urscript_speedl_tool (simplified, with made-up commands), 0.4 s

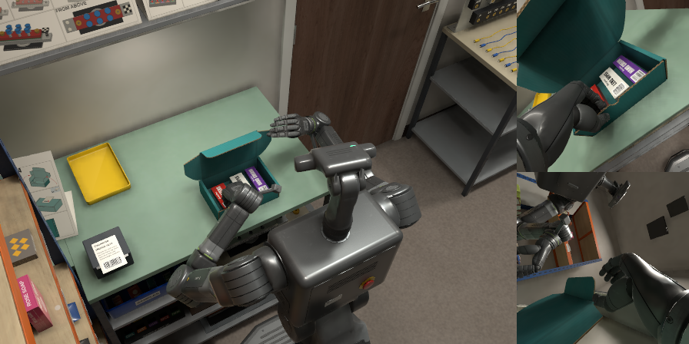R 69 1282 1178, -97 -5 -24, 19 -77 -62, 38, tips 15 22 124, 22 76 125, 4 72 125, -13 73 122, -28 75 110. L -36 1443 1004, -1 100 4, 37 4 -93, 0, tips 15 -40 123, 20 -52 125, 2 -51 124, -12 -49 122, -27 -50 109. Base. Camera 2360, 1 78 62, 100 -2 0

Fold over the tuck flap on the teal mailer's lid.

right: speedl(in_tool([-0.014, -0.025, -0.047, 0.15, 0.03, 0.69]), a=5)
right: rq_move(135)
right: set_thumb([-0.001, 0.001, -0.002])
right: set_index([0.000, -0.004, 0.000])
right: set_middle([0.000, 0.001, -0.002])
right: set_ring([0.000, 0.000, 0.000])
right: set_little([0.000, 0.000, 0.000])
left: speedl(in_tool([0.001, 0.000, 0.000, 0.00, 0.00, 0.00]), a=5)
left: rq_move(255)
left: set_thumb([0.000, 0.000, 0.000])
left: set_index([0.000, 0.000, 0.000])
left: set_middle([0.000, 0.000, 0.000])
left: set_ring([0.000, 0.000, 0.000])
left: set_little([0.000, 0.000, 0.000])
set_base([0.000, 0.000, 0.000])
